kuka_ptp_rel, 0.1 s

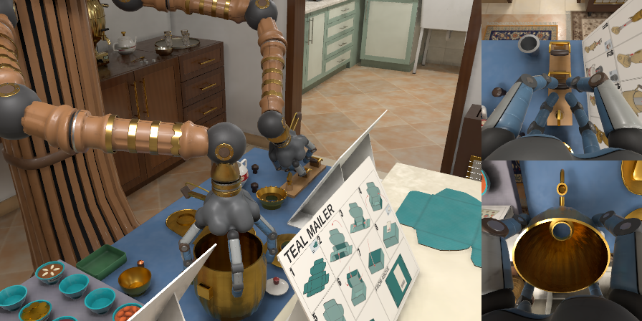R joints 35 73 -90 67 74 -83 -11, 828 -259 862, 0 -1 -100, 71 71 0, 155, tips 0 -89 179, 87 -1 179, 0 86 179, -87 -1 179. L joints 31 84 -129 87 65 -89 -67, 677 369 790, 0 67 -74, 71 53 47, 29, tips 0 26 178, 23 0 177, 0 -23 178, -23 0 177. Torso joints 356. Base. Camera 1298 -897 1504, -50 74 -45, 83 55 -2

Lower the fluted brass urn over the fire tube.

R: PTP_REL {A1 0.38, A2 1.00, A3 0.77, A4 2.29, A5 0.98, A6 -1.58, A7 1.64}
R: GRIP(140.7)
L: PTP_REL {A1 -0.01, A2 0.03, A3 0.03, A4 -0.01, A5 0.04, A6 -0.02, A7 -0.05}
L: GRIP(33.2)
